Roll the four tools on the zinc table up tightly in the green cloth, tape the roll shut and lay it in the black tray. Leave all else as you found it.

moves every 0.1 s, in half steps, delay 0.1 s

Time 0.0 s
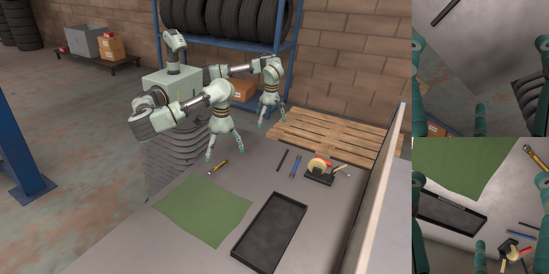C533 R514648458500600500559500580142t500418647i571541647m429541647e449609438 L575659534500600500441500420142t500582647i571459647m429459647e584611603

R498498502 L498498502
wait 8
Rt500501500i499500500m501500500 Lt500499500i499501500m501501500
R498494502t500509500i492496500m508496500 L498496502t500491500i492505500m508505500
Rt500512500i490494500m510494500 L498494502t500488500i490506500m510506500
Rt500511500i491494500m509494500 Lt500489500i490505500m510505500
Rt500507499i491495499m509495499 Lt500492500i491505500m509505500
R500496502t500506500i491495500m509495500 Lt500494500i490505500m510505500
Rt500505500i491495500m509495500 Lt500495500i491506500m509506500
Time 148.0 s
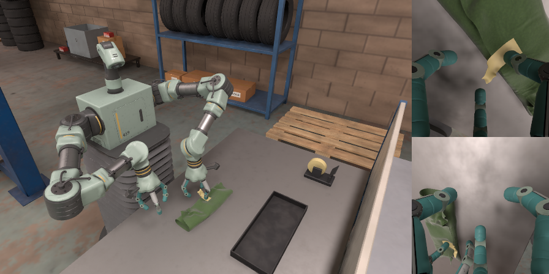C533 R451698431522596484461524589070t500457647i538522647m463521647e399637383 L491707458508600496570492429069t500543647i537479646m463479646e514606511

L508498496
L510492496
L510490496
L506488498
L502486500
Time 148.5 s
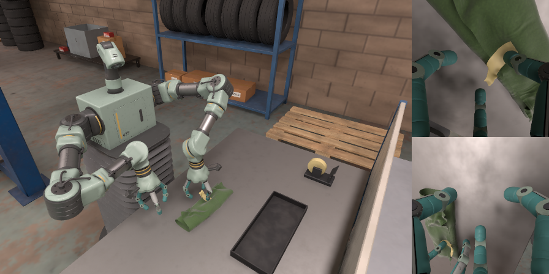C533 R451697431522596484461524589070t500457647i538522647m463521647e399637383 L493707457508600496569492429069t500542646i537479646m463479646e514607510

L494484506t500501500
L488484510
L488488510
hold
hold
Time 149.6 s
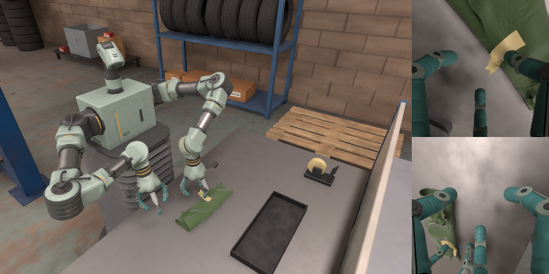C533 R451698431522596484461524589070t500457647i538522647m463521647e399637383 L489705459508600496569491429069t500543646i537479646m463479646e514605511

L486512510
L494514506
L498510504
hold
hold
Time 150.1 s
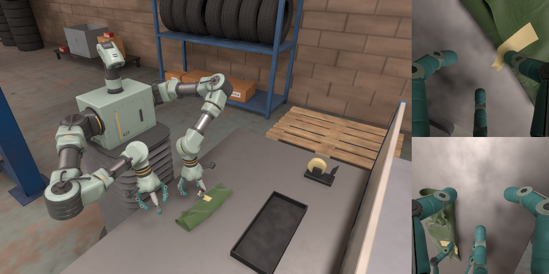C533 R451697431522596484461524589070t500457647i538522647m463521647e399637383 L487707460508600495569491429069t500543646i537479646m463479646e514606510

L496496506
L492492510
L488494512
L488500512
L492508508
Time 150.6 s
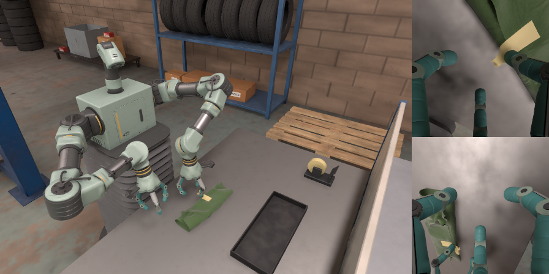C533 R451698431522596484461524589070t500457647i538522647m463521647e399637383 L486706461508600496570491429069t500543646i537479646m463479646e514605510

L498512504
L502508500
hold
L494498506
L488496510
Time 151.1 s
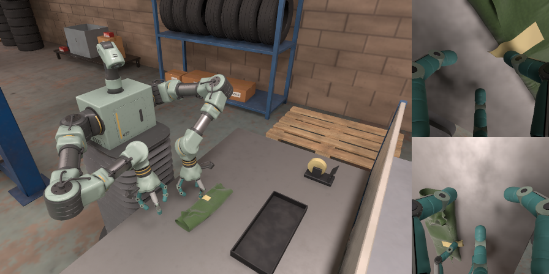C533 R451698431522596484461524589070t500457647i538522647m463521647e399637383 L486708461508600496570491429069t500543646i537479646m463479646e514607509

L486500512
L490506508
L498510502
L504510498
L508506498
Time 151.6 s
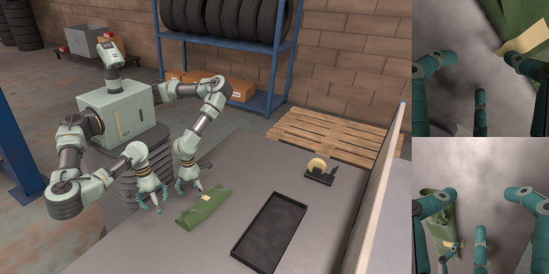C533 R451697431522596484461524589070t500457647i538522647m463521647e399637383 L484709462508600496570491429069t500543646i537479646m463479646e514607509

L504502500
L498494504
L492488508
L492476508
L494466506
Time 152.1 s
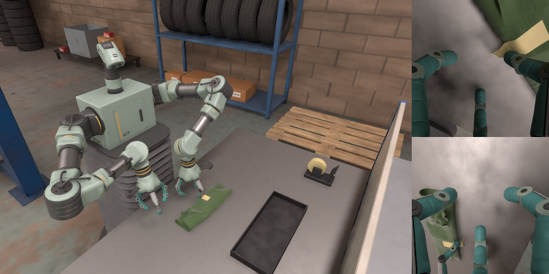C533 R451698431522596484461524589070t500457647i538522647m463521647e399637383 L484709462508600496570491429069t500543646i537479646m463479646e514608509

L498458502
L500456500e494470508
L502466500e496476508
Le498486504
hold
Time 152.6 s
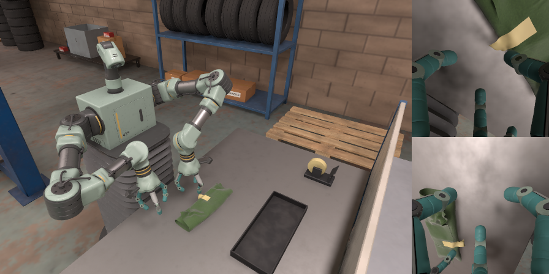C533 R451697431522596483461524589070t500457647i538522647m463521647e399637383 L484702462508600496569491429069t500543646i537479646m463479646e513602511

hold
hold
L506508498
L512518492
L514526492
L510528494
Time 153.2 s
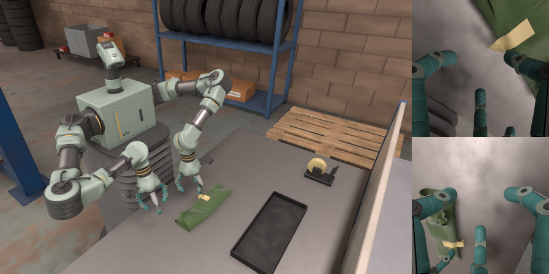C533 R451698431522596483461524589070t500457647i538522647m463521647e399637383 L485703462508600496570491429069t500543646i537479646m463479646e513602511

L506524498
L506522498
L510512496
L514506492
L518502488
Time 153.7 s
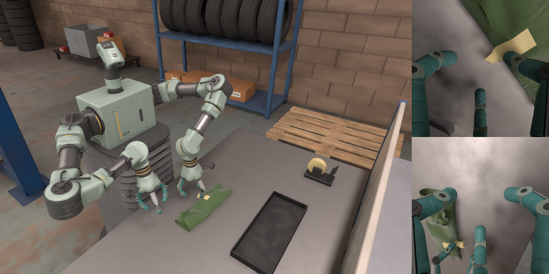C533 R450697431522596483461524589070t500457647i538522647m463521647e399637383 L487708460508600496569491429069t500542646i537479646m463479646e514607509

L522500486
L522502486t500502501
L522502486t500503501
L522504486
L520504486
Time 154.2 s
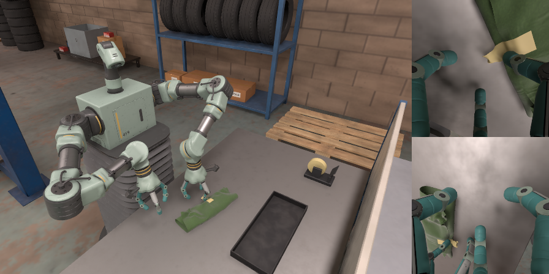C533 R451698431522596484461524589070t500457647i538522647m463521647e399637383 L491709457508600496570491429068t500542647i537479646m463479646e514608509

L514504492
Lt500503500
hold
hold
hold
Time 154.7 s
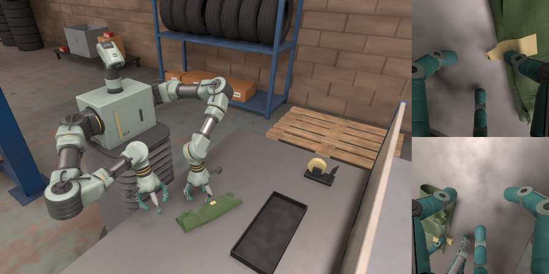C533 R451698431522596484461524589070t500457647i538522647m463521647e399637383 L494710455508600496569491429069t500543647i537479646m463479646e514609509

L502496500
L504492496
L506488494
L506488492
L508488492
L508488490
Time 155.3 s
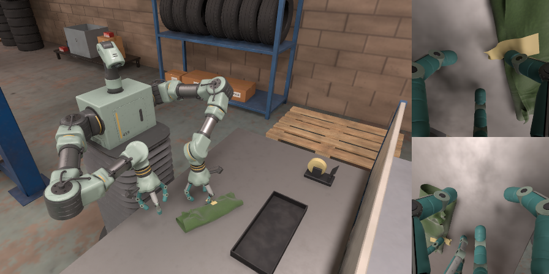C533 R451698431522596484461524589070t500457647i538522647m463521647e399637383 L495708454508600496570492429070t500544647i537479646m463479646e514609509

L510490490t500501500
L510492488
L512496488
L510498488
L508500492
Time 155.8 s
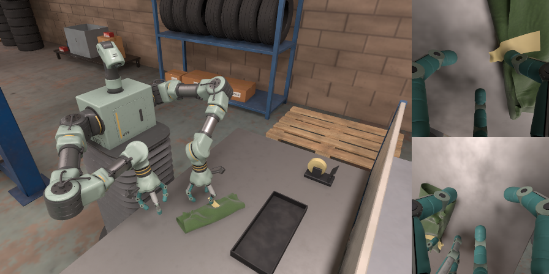C533 R451697431522596483461524589070t500457647i538522647m463521647e399637383 L497707451508600495569491429070t500544646i537479646m463479646e514609508

hold
L500498502
Lt500500501
hold
hold
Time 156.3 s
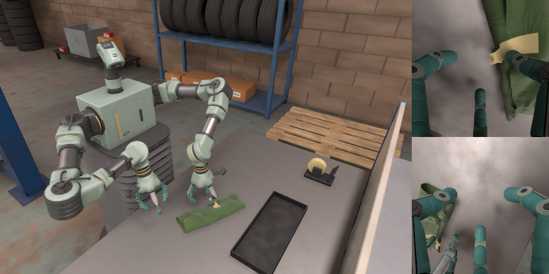C533 R451698431522596484461524589070t500457647i538522647m463521647e399637383 L498707450508600496569491429070t500544647i537479646m463479646e514609508

L502492502t500499500
L502484504
L498480510
L494482520
L488496526
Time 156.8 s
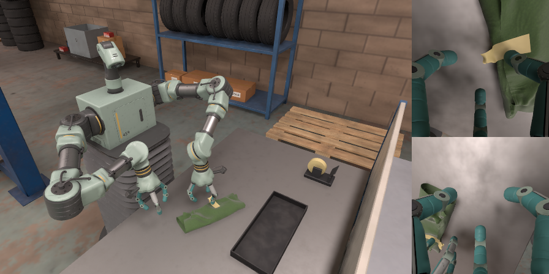C533 R451698431522596484461524589070t500457647i538522647m463521647e399637383 L498705451508600496570491429069t500543647i537479646m463479646e514608509

L486508526
L486520522
L490522516
L496520508e500512494
L500516502
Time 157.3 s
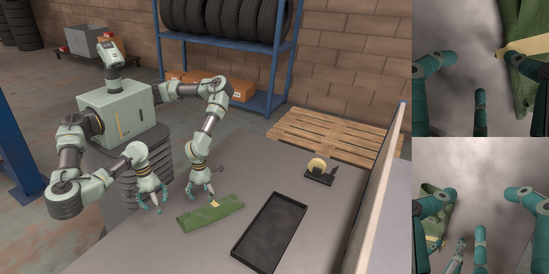C533 R451698431522596484461524589070t500457647i538522647m463521647e399637383 L496708455508600496570491429069t500543647i537479646m463479646e515608510

L502510498
L504502494
L506494490t500500499
L510490486
L512488482
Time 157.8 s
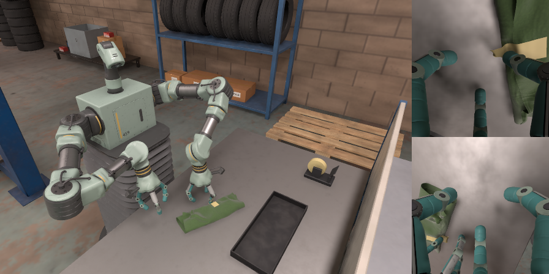C533 R451697431522596483461524589070t500457647i538522647m463521647e399637383 L496709454508600496570491429068t500541646i537479646m463479646e514609509

L512488480t500503500
L512488478
L512490478t500503501
L512492478t500503501
L510496482
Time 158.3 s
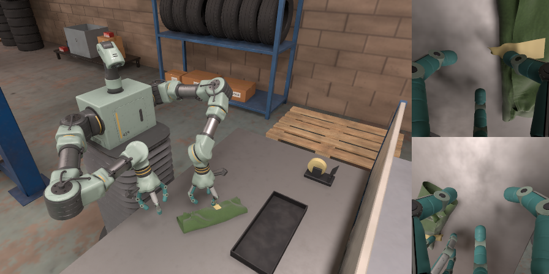C533 R451697431522596483461524589070t500457647i538522647m463521647e399637383 L499707449508600496570491429069t500542646i537479646m463479646e513609507

L506498488
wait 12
Lt500501500
hold
hold
hold
hold
hold
hold
hold
hold
hold
Lt500500501
hold
hold
hold
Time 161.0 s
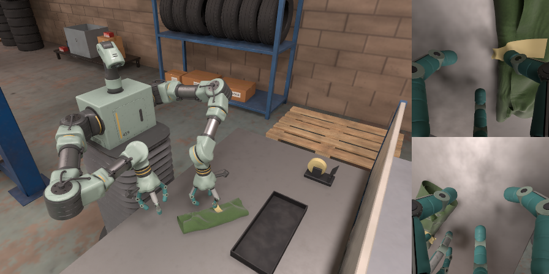C533 R451697431522596484461524589070t500457647i538522647m463521647e399637383 L500707446508600495570491429069t500543647i537479646m463479646e513610506

Lt500501500
hold
hold
hold
Lt500501500
hold
hold
hold
Lt500501500
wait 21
Lt500500499
Lt500500499
Lt500500501
L500494502t500497501i497502500m503502500
L500484500498506500500t500489500i490506500m510506500
L502472498494514498500t500488500i490506500m510506500
L504470492490522496500t500488500i490506500m510506500
L506474488488528494500t500498499i497502499m503502499
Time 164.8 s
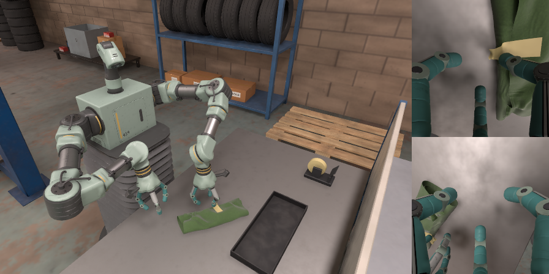C533 R451698431522596484461524589070t500457647i538522647m463521647e399637383 L500705446508600494567491427052t500534646i530483646m471483646e513609507

L506482484488530494500t500494498i492504498m507504498
L508486480488530494500t500499500i499500500m500500501
L508486478488530494500t500496500i496502500m503502500
L508488478488530494500t500500501i500500501m500500501
L508490480488530494500t500499500i498501500m503502499
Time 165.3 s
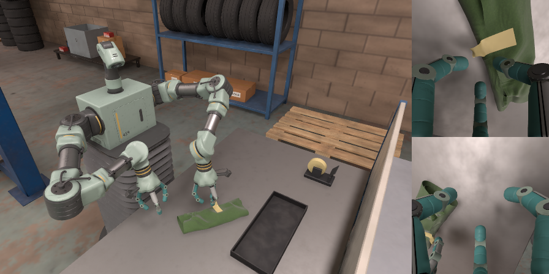C533 R451697431522596484461524589070t500457647i538522647m463521647e399637383 L502702442510598484550481416038t500527646i523487646m476486646e514607509

L508494484490528496500t500496499i494504498m507504498
L506508490492520496500t500499500i499501500m501501500
L502520496t500497499i496502499m504502499
L498530502t500502501i503498501m497498501
L496532506i503498501m497498501
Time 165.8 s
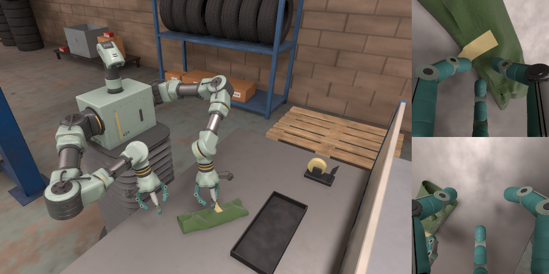C533 R451697431522596483461524589070t500457647i538522647m463521647e399637383 L503702438509597476534474410030t500524646i519489645m481489645e515609510

L496530508
L498526508t500497501i498501501m502501501
L500518504t500496500
L502510504t500495500i496502500m504502500
Lt500498499i499501499m502501499
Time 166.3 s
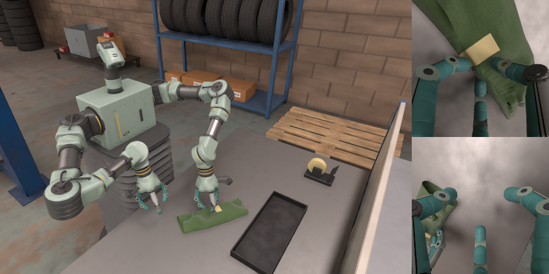C533 R451697431522596484461524589070t500457647i538522647m463521647e399637383 L503708439509597476534474410030t500523647i520489646m480488647e516613509

L502500502t500495498i495503497m506504497
Lt500492497i491506496m510506496
Lt500492497i490506496m510507495
hold
Lt500493497m506506497
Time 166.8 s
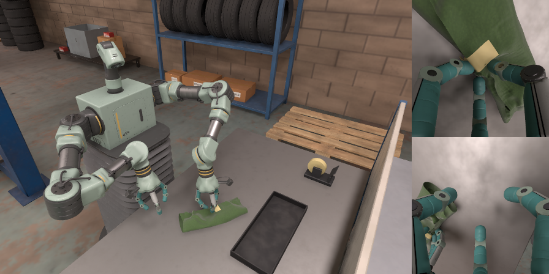C533 R451697431522596483461524589070t500457647i538522647m463521647e399637383 L503709439509597476534474410018t500519646i513490644m487490644e516613509

hold
hold
hold
Lt500492497
L500498502504500502500t500490497i495506497m505506497
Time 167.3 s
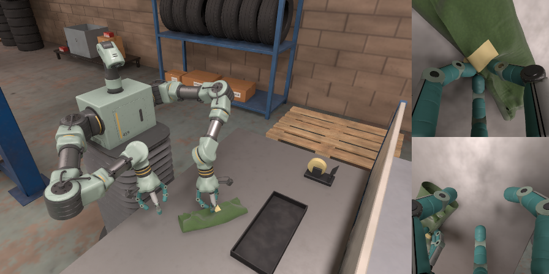C533 R451698431522596483461524589070t500457647i538522647m463521647e399637383 L503709439509597476534474410015t500519645i510491644m490491644e516613509

L502496502510500504500t500490496i494507496m505507496
L502496500518500508500m505507496
L502494498522500510500t500490496i495507497m505507497
L502496496526500510500
L502496496526500510500t500495499i498503499m501504499
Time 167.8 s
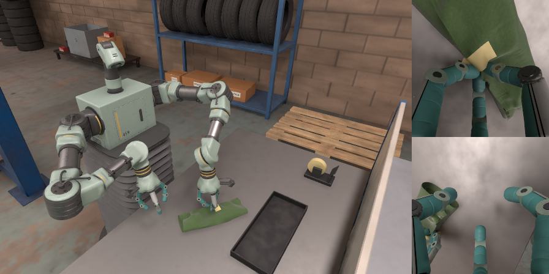C533 R450697431522596483461524589070t500457647i538522647m463521647e399637383 L504708438506599485535484408003t500512643i506495641m494495641e514613507

L504496494526500510500t500495499i497503499m503503499
L504496494526500512500t500494498
L504496494528500512500i496504498m504504498
L504496494528500512500t500494497i495504497m505505497
L502494494524500510500
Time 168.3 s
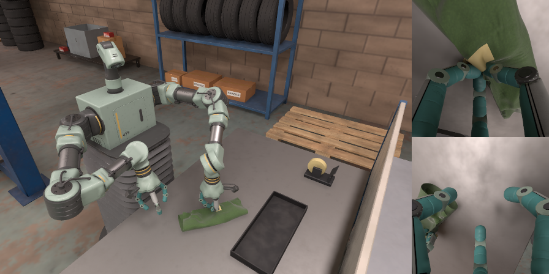C533 R451698431522596483461524589070t500457647i538522647m463521647e399637383 L505707437498600505536505407001t500511644i506495642m494495642e509616499

L500496494
L500496498
hold
hold
hold
hold
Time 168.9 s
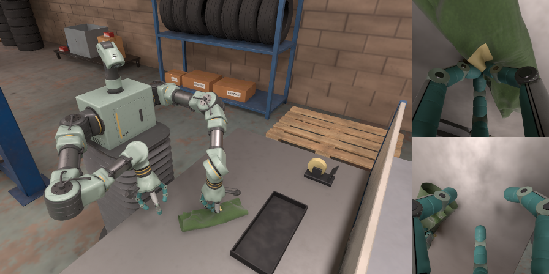C533 R451697431522596483461524589070t500457647i538522647m463521647e400636383 L505707436495599513535514408001t500511644i506495642m494495642e505619493

L500500504490500496500
L500502508478500492500
L498504512470500489500
L498506512470500489500
L496506508480500492500
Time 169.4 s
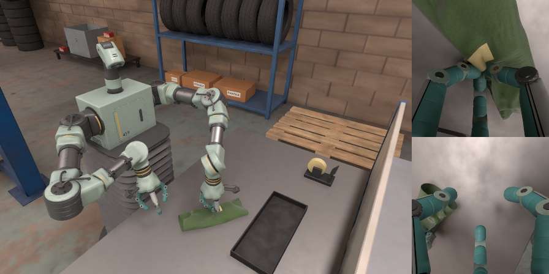C533 R450697431522596484461524589070t500457647i538522647m463521647e400637383 L505707437500600502536502407001t500511644i505495642m494496642e508617498

L498508504
hold
Li495504498
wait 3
L498498500t500495498i497503498m503503498
L496490496t500502500i504499501m496499501
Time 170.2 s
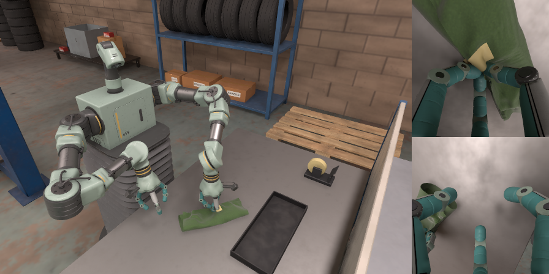C533 R450697431522596483461524589070t500457647i538522647m463521647e399637383 L505707437502600495535495407001t500511644i505496642m494496642e511615502

L496486490498500500500t500510502i512494504m488494504
L496484486496500500500t500512502i514493504m486492504
R498496504 L496482486494500498500i514493504
L496480490i511495503
L494476496496500498500i504498501e494486496
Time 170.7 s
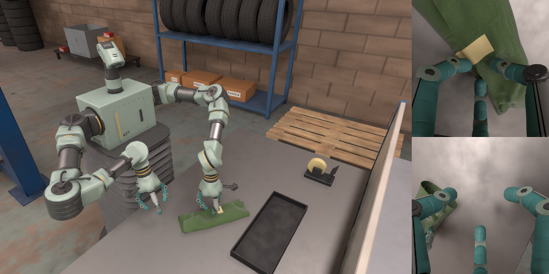C533 R450697431522596484461524589070t500457647i538522647m463521647e399637383 L505705434502600493536493407030t500523646i520488647m481489646e510614501

L494472502i500500499e494480498
L494472510i498501499
L494474516
L496482514
hold
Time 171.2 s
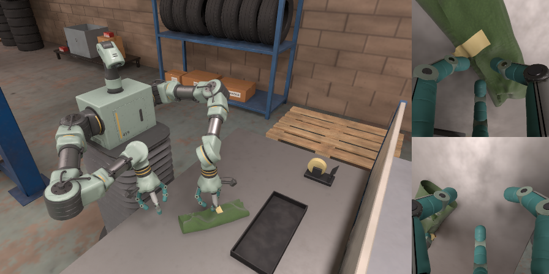C533 R450697431522596484461524589070t500457647i538522647m463521647e399636383 L504700435503600492535491407032t500524646i521488646m479488646e510609502

hold
hold
L500510512502500500500t500499500i499501500m501501500
L502522520t500496499i494503498m506504498
L504532524504500502500t500499500i499500500m501501500
L506534518t500496499i495503498m505503498
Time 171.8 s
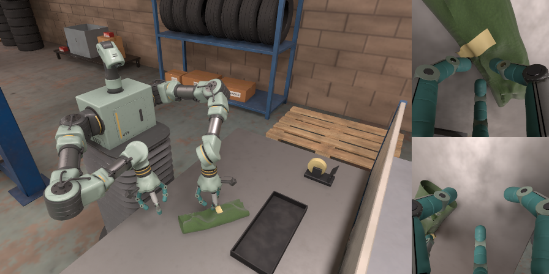C533 R450697431522596484461524589070t500457647i538522647m463521647e400636383 L504702437503600493535492407026t500522646i518489646m482490646e510609503

L504532512t500500501i500500501m499499501
L502528506t500498499i497502499m503502499
L498520504t500499500i500500501m500500501
L498510502i499501500m501501500
Lt500495499i494503498m506503498
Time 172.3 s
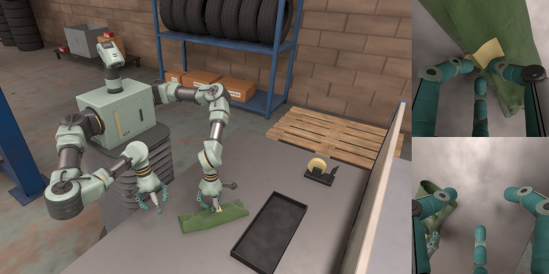C533 R451697431522596484461524589070t500457647i538522647m463521647e400636383 L505708438502600494536494407022t500519646i517490646m484491646e512614503

Lt500491496i489507494m511506494
L500500504t500490496i489507494m511507494
hold
L500502504i496504498m504505498
Lt500496499
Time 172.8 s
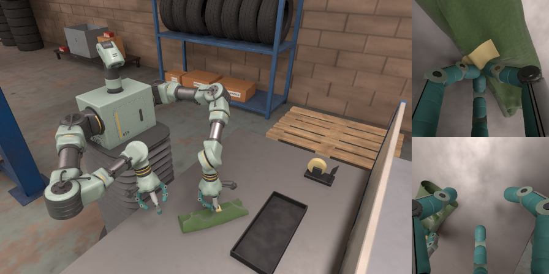C533 R450697431522596483461524589070t500457647i538522647m463521647e399636383 L504708438502600494536493407003t500512643i506495641m494494641e512614503

Lt500497500i500501501m501502500
Lt500502502i505498504m495499503
L500504504500500500500t500504502i508496504m492497504
L500500504t500510503i513493505m487494505
L498492504t500520502i521489504m479489504
L498476504498500498500t500525501i524487502m476488502
R502498504 L496460504496500498500t500522500m482490500
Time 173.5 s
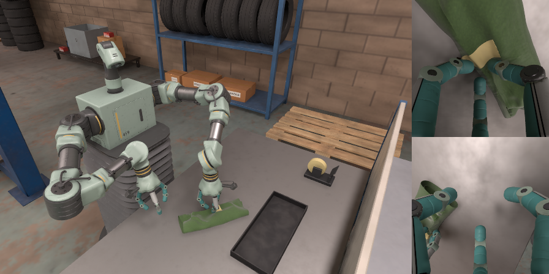C533 R451698431522596484461524589070t500457647i538522647m463521647e399637383 L505708438502600494536493407029t500523647i519488646m481488646e512614503

R520498504498502502500 L500452506t500514500i511494500
R540500503496504504500 L504454508496500498500t500505500
R558500505494504506500 L516466512492500498500t500499500m498499500
R564502505494504506500 L526482516488500496500
R566502505494504506500 L532494519486500496500
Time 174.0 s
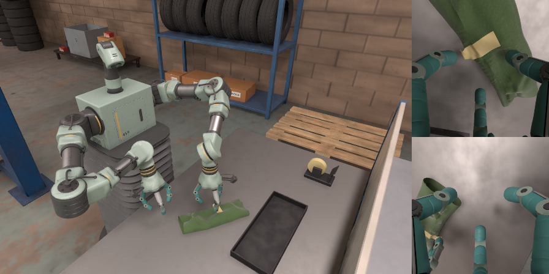C533 R456698431520596482462525589070t500457647i538522647m463521647e405636385 L505700439504600491535490407070t500545647i537479647m463479647e512608506

R566502505496506506500 L534498521484500494500
R564500505496506504500 L534498521484500494500
R564500505494506504500 L536498521484500494500
R564500503494504504500 L536498521486500494500
R566502503494504506500 L534500521486500494500
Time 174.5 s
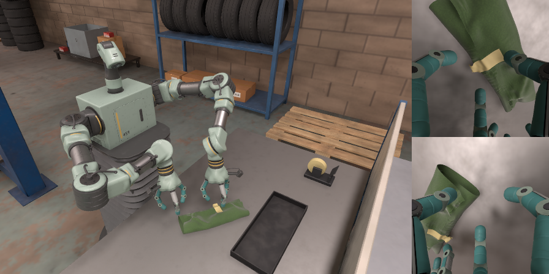C533 R470699432515596478464526590070t500457647i538522647m463521647e417635390 L513699442507598480535479409070t500543647i537478647m463479647e517607515

R564502503496504506500 L534500521486500494500
R558502505496504506500 L532498519486500494500
R540500503 L522498516490500496500
hold
L502498504498500498500
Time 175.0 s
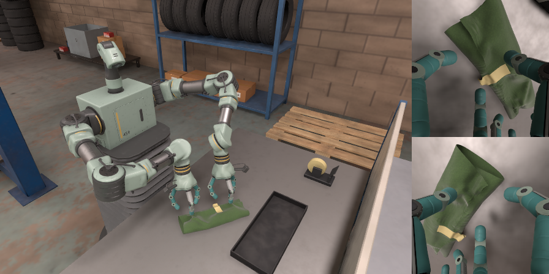C533 R482700432510596475466527590070t500457647i538522647m463521647e428634397 L520699446511595470534469411070t500543647i537478647m463479647e521607524

hold
hold
hold
hold
hold
L496496500
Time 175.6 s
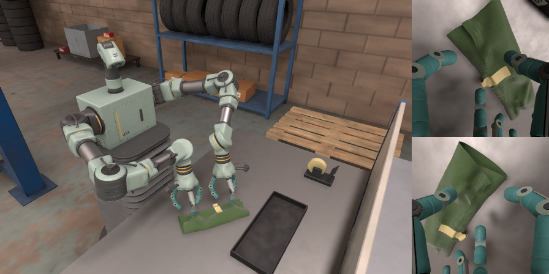C533 R483700432510596474466527590070t500457647i538522647m463521647e428634398 L521699446511595470534468412070t500543647i537478647m463479647e522607525

hold
hold
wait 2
R500514502 L500514502
R500530502 L502530504
R500540502 L502540504
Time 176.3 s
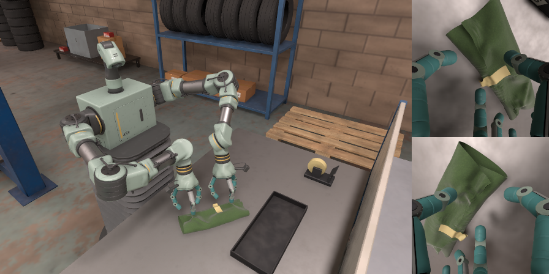C533 R483700432510596474466527590070t500457647i538522647m463521647e428634398 L521699446511595470533468412070t500543647i537478647m463479647e522607524

R502538500 L502538502
R500532500 L500532500e508540498
R498528500 L500528500e508540500
R498516500 Le506532500
L498508502
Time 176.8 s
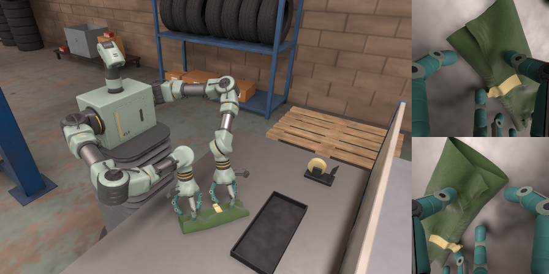C533 R484708432509596474466527590070t500457647i538522647m463521647e429640398 L521708446511595470534468412070t500543647i537478647m463479647e523614524

R498500500
Rt500504500i496498500m504498500 Lt500496500i496502500m504502500
Rt500505500i495498500 Lt500495500i495503500
Rt500505500i495498500m504497500 Lt500495500m504503500
Rt500505500i495497500m505497500 Lt500495500i495503500m504503500
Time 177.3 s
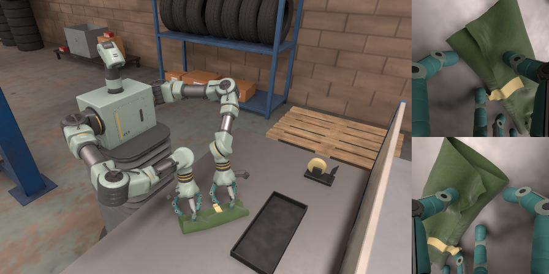C533 R484709432510596474466527590064t500460647i535520647m465520647e429641398 L521709446511595470533467412064t500541647i535480647m465480647e523616524

Rt500505500i495497500 Lt500494500i495503500m504503500
Rt500505500i495497500m505498500 Li495503500m505502500
Rt500505500i495497500m505498500 L498500502t500494500i495503500m505502500
Rt500505500i495497500m505497500 Lt500494500i495503500m505502500
Rt500505500i495497500m504497500 Lt500494500i495503500m504503500
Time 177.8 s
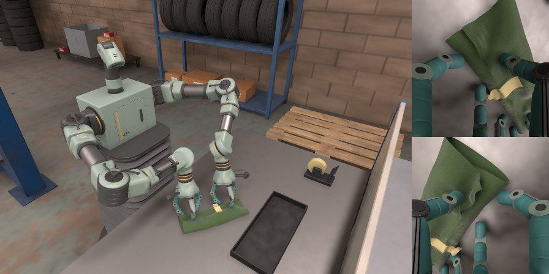C533 R483709432510596474466527590049t500468647i528516647m472517647e429641398 L521708446512594469533467412051t500536647i528484647m472483647e523616524

Rt500505500i495497500m504497500 Lt500493499i495503500m504503500
Rt500505500i495497500m505497500 Lt500493499i495503500m504503500
Rt500505500i495497500m505497500 Lt500494500i495503500m505503500
Rt500505500i495497500m505497500 Lt500495500i495503500m505502500
Rt500505500i495497500m505497500 Lt500495500i495503500m505502500
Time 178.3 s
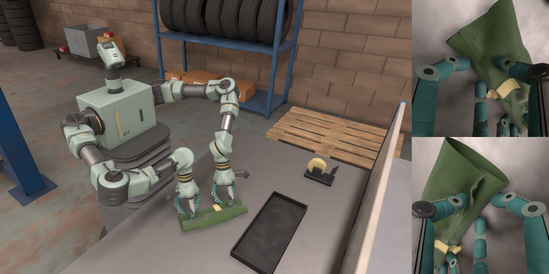C533 R483709432510596474466527590033t500475647i521512647m479512647e429641398 L521708446512594469533467412035t500528647i520488647m478487647e523616524

Rt500506500i495497500m505497500 Lt500495500i495503500m505503500
Rt500502499i494496499m506496499 Lt500499500i495503500m504503500
Ri498498499m506496499 Li494503500m505504500
Rm506495499 Li494504499m505504499
Rm506496499 Lt500499499i493504498m505504499
